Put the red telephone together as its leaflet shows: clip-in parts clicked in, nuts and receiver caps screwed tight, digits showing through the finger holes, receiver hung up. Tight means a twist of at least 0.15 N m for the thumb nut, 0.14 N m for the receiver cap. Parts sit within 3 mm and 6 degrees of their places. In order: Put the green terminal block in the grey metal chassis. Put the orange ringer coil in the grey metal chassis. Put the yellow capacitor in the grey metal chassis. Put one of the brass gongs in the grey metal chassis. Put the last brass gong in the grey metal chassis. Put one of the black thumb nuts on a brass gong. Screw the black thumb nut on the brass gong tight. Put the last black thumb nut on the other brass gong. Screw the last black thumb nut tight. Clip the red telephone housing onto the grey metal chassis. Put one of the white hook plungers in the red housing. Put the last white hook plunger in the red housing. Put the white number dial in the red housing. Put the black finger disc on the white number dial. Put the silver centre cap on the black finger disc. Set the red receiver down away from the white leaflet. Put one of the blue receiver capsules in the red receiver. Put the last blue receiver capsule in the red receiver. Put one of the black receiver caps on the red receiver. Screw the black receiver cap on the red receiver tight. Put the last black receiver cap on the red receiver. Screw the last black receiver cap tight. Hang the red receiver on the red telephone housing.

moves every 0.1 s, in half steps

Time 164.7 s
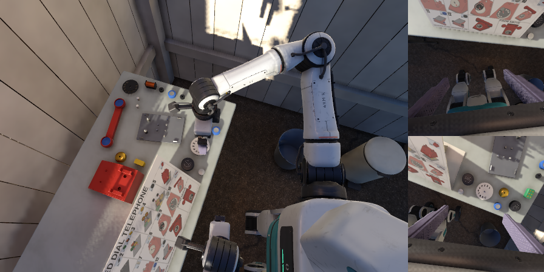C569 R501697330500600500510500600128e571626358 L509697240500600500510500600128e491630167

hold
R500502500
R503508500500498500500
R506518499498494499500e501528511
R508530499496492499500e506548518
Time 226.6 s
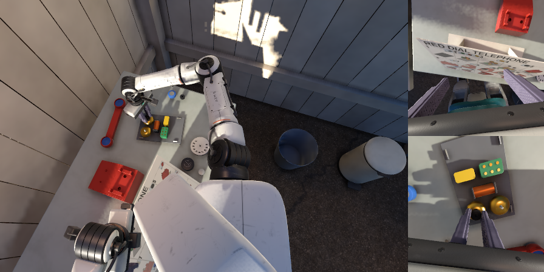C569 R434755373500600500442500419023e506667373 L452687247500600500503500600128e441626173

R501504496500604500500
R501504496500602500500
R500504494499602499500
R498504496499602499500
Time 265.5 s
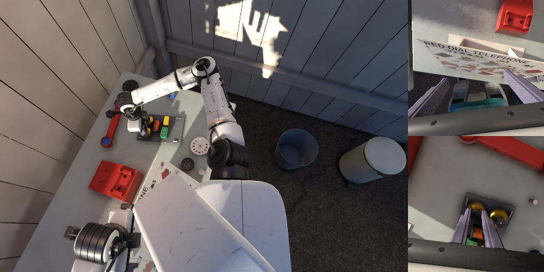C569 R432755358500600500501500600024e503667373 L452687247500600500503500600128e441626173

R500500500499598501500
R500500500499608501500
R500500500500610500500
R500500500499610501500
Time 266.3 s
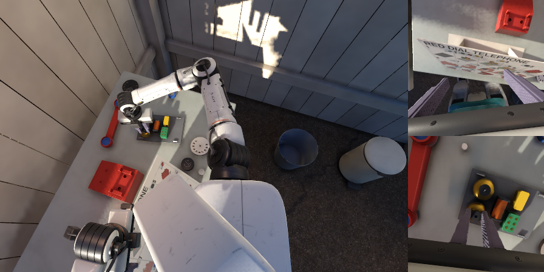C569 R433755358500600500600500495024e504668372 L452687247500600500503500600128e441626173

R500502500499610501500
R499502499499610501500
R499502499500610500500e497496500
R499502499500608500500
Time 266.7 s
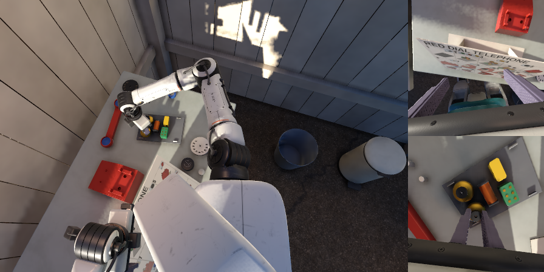C569 R433755358500600500563500423024e504668372 L452687247500600500503500600128e441626173

R499502501499608501500
R499502501499610501500
R499502501500610500500
R499502501500610500500
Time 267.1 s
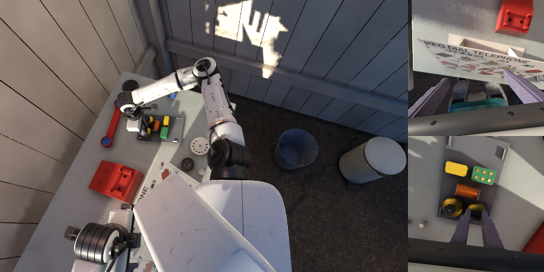C569 R433755358500600500486500401024e504668372 L452687247500600500503500600128e441626173

R499502501500610500500
R499502501500610500500
R499502501500610500500
R499502501500608500500
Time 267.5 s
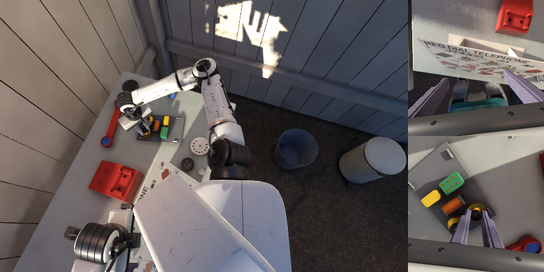C569 R433755358500600500424500435024e504669372 L452687247500600500503500600128e441626173

R499502501499608501500
R499502501499610501500
R499502501500610500500
R499502501500610500500
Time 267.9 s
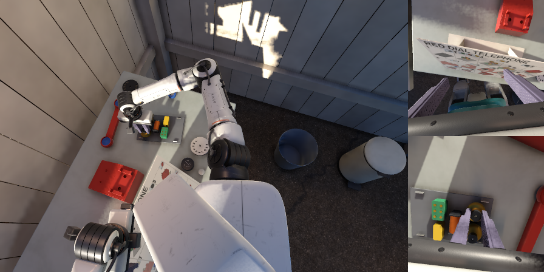C569 R433755358500600500401500512024e504669372 L452687247500600500503500600128e441626173

R499502501500584500500
R499502501500540500500
hold
hold
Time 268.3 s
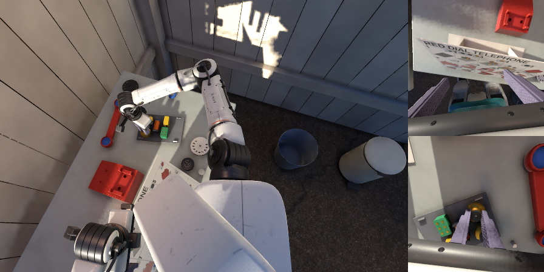C569 R432755358500600500418500558024e504669372 L452687247500600500503500600128e441626173

R500502503500546500500
R500502503500584500500e499494501
R499502501500562500500
hold
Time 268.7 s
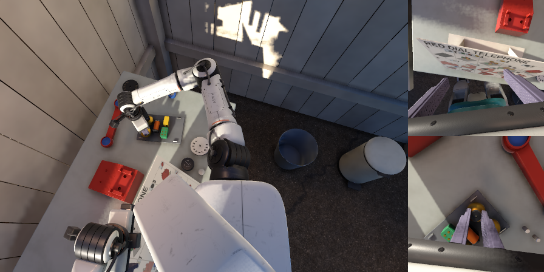C569 R432755358500600500447500585024e504669372 L452687247500600500503500600128e441626173

hold
R501502501500500500500
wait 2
R499502501500498500510
R499502501500500500509
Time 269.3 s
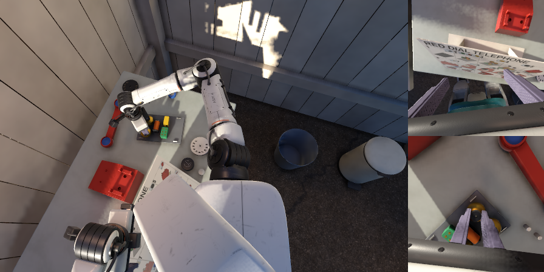C569 R432755358500600500448500586024e504669372 L452687247500600500503500600128e441626173

R500502500500500500500
hold
R500500500500492500500
R500498500500454500500
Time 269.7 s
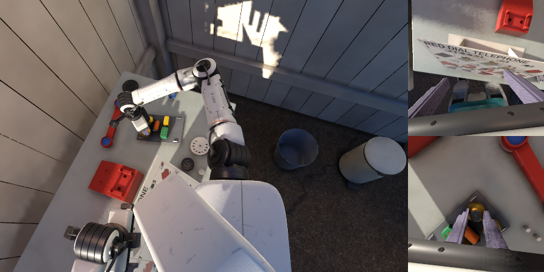C569 R432756358500600500446500584033e504669372 L452687247500600500503500600128e441626173

R500500500500412500500
R500500500500394500500
R500500500500392500500
R500500500501390501500
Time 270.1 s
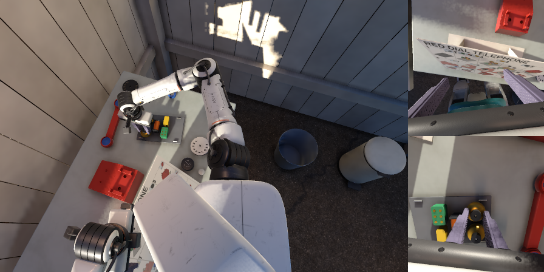C569 R432755358500600500401500517033e504669372 L452687247500600500503500600128e441626173

R500500500501390501500
R500500500501390499500
R500500500501392499500
R500500500500392500500
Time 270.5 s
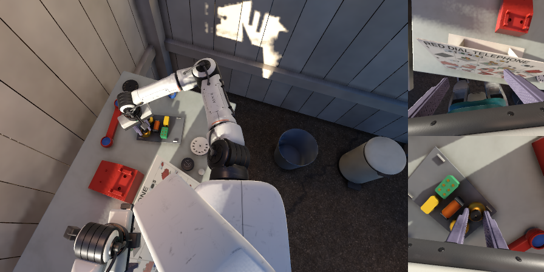C569 R432755358500600500421500439033e504669372 L452687247500600500503500600128e441626173

R500500500500390500500
R500500500500390500500
R500500500500390500500
R500500500500390500500
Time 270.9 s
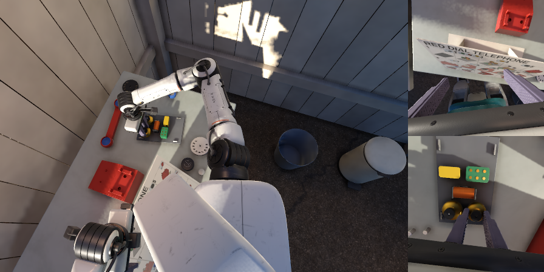C569 R433756358500600500492500400033e504669372 L452687247500600500503500600128e441626173

R500500500500392500500
R500500500500392500500
R500500500500390500500
R500500500500390500500
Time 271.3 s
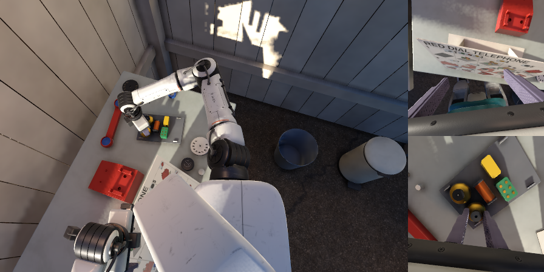C569 R433756358500600500568500427033e504669372 L452687247500600500503500600128e441626173

R500500500500392500500e497494500
R500500500500392500500
R500500500500390500500
R500500500500390500500
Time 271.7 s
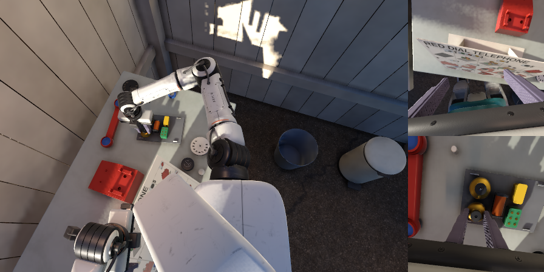C569 R432756358500600500600500500033e504668373 L452687247500600500503500600128e441626173

R500500500501390501500
R500500500501390501500
R500500500501392499500
R500500500501392499500
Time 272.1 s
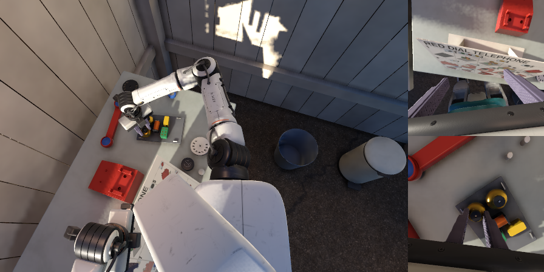C569 R432755358499600500568500574033e504668373 L452687247500600500503500600128e441626173

R500500500500390500500
R500500500500390500500
R500500500501398499500
R500500500501436499500
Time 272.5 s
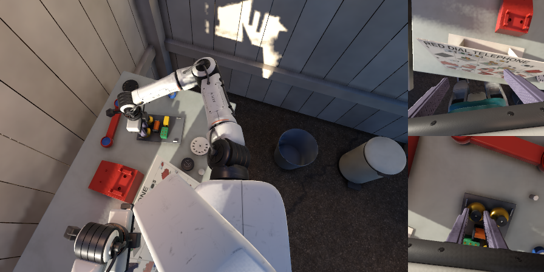C569 R432755358500600500498500600033e504668372 L452687247500600500503500600128e441626173

R500500500500478500500
hold
R500500500500500500485
hold
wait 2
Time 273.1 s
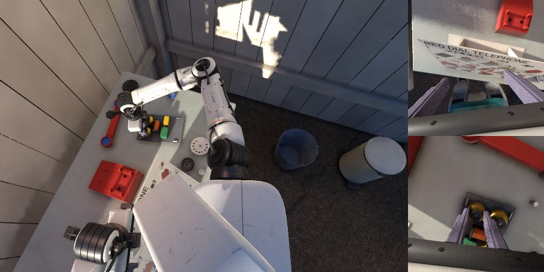C569 R432755358500600500493500600033e504668372 L452687247500600500503500600128e441626173

hold
hold
R500500500500508500500
R500500500500548500500
